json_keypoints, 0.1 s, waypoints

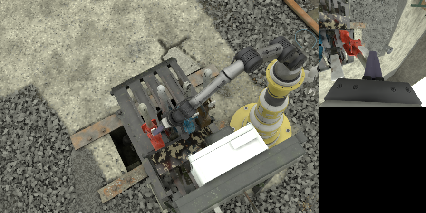R 473 -483 976, 28 -55 -79, 65 -50 57, 0. Camera 868 -157 2374, -34 -23 -91, -30 95 -12
{"arm": {"points": [440.4, -417.4, 1070.5, 467.0, -478.1, 969.9, 480.0, -488.1, 981.4]}}

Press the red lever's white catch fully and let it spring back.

{"arm": {"points": [443.2, -407.7, 1062.8, 468.3, -469.8, 962.7, 481.6, -480.0, 974.5]}}
